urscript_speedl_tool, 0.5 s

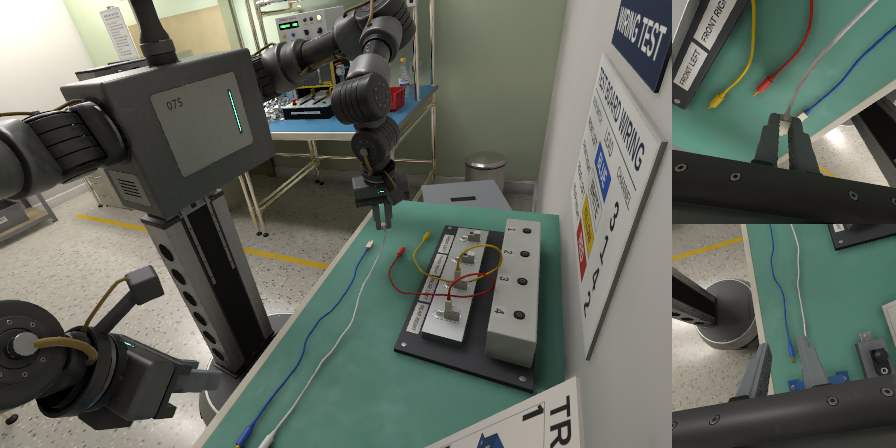R -217 336 254, 26 82 51, 89 0 -45, 30. L 43 417 664, 0 99 17, -100 1 -4, 12. Base. Camera 1309, -8 52 85, 99 15 0

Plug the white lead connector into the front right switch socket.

speedl(in_tool([0.000, 0.000, 0.000, 0.00, 0.00, 0.00]), a=5) # right
rq_move(186) # right
speedl(in_tool([0.027, -0.047, -0.080, 0.09, 0.79, -1.25]), a=5) # left
rq_move(255) # left
set_base([0.000, 0.000, 0.000])
